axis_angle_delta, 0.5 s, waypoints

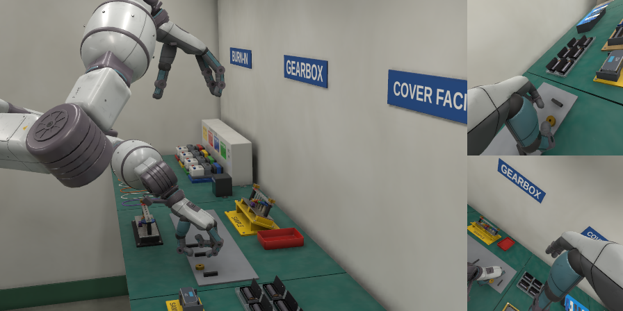R 630 -290 538, 0 0 -100, 100 0 0, 119, tips 21 -14 152, 30 130 154, 6 130 155. L 687 -140 45, 1 -4 -100, -83 55 -3, 20, tips 24 -30 133, 25 -87 135, 9 -54 93. Base. Camera 266 -1655 691, 32 92 -22, 94 -34 -2

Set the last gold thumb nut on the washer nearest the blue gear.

right position: 0.0 0.0 0.0
left position: 0.1 0.2 -3.9; rotation: -0.53 0.45 0.72 0.7; gripper: 2.1; thumb: 0.0 0.1 0.0; index: 0.0 0.1 0.0; middle: 0.0 0.0 0.0
base: 0.0 0.0 0.0
